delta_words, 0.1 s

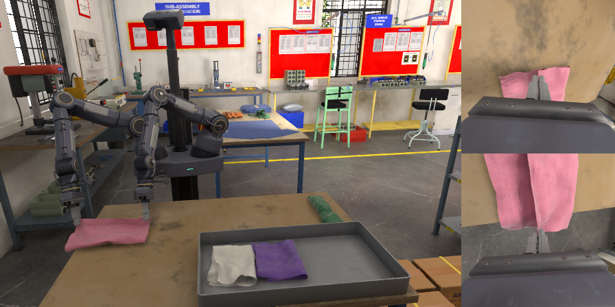R -626 620 1039, 21 90 -38, 8 -40 -91, 2. L -359 621 1063, 4 89 -45, 8 -45 -89, 2. Base. Camera 665, -1 32 95, 100 3 0

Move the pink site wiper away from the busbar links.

R left 1 down 9 away 14 ccw 1 tipright 1 close 2 L left 1 down 9 away 14 close 1 B500500500
